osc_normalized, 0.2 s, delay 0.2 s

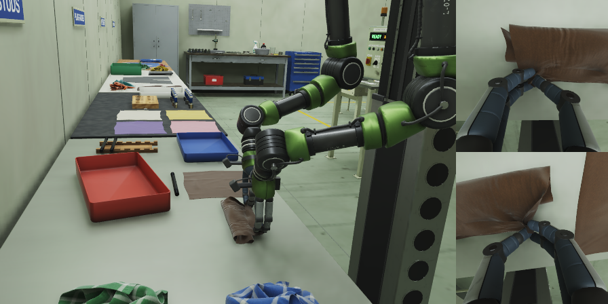R 298 -113 846, 0 0 -100, -11 -99 0, 0, tips 0 -9 145, 12 2 147, -12 3 147. L 315 53 846, 0 0 -100, -11 -99 0, 0, tips 0 8 145, 12 -4 147, -12 -3 147. Base. Camera 609 937 1316, -21 -93 -29, -98 21 4

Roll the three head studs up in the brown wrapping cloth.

[0.003, -0.003, 0.002, 0.000, 0.000, 0.000, 0.99, 0.000, -0.087, 0.036, 0.000, 0.095, 0.032, 0.000, 0.092, 0.034, 0.002, 0.002, 0.005, 0.000, 0.000, 0.007, 0.99, 0.000, 0.095, 0.037, 0.000, -0.086, 0.026, 0.000, -0.092, 0.030, 0.000, 0.000, 0.000]
